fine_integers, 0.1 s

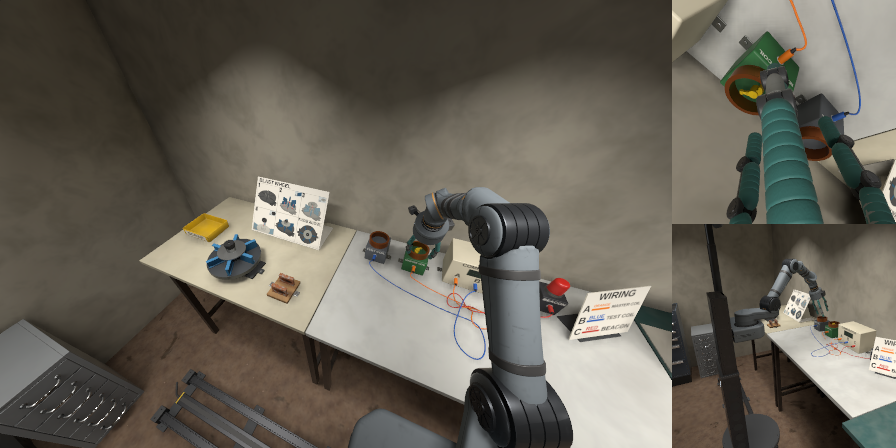R 700 122 215, 37 -1 -93, -93 0 -37, 76. Base. Camera 19 200 842, 71 29 -64, 37 -93 0
70044,12157,21548,-20164,20154,-3933,7636,0,0,0

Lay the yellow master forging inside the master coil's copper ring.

done
